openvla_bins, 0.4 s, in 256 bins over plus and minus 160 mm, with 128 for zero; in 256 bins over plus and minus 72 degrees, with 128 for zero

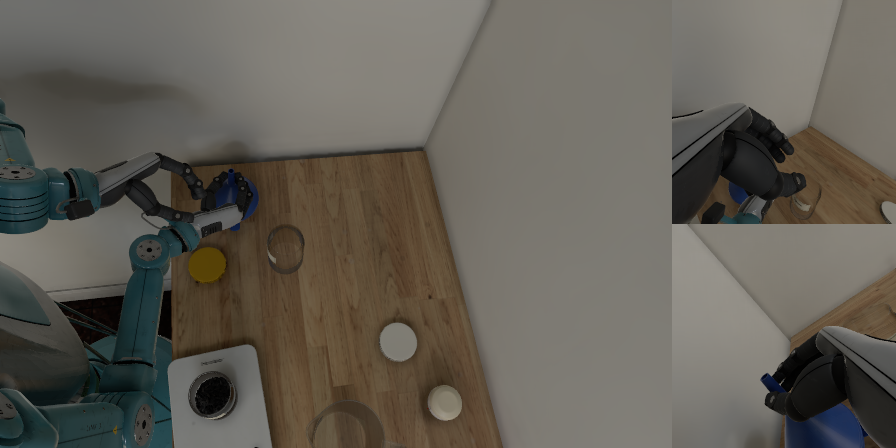R -209 -90 963, 8 -82 57, 98 17 10, 11, tips 16 33 124, 21 58 125, 4 59 125. L -219 -31 728, 66 47 58, -26 87 -41, 26, tips 16 -26 125, 21 -67 125, 4 -67 126. Camera 993, 10 -42 -90

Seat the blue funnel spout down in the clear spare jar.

148 133 105 145 109 140 0 128 128 128 128 128 128 128 128 128 130 123 129 128 130 125 69 128 128 128 128 128 128 128 128 128
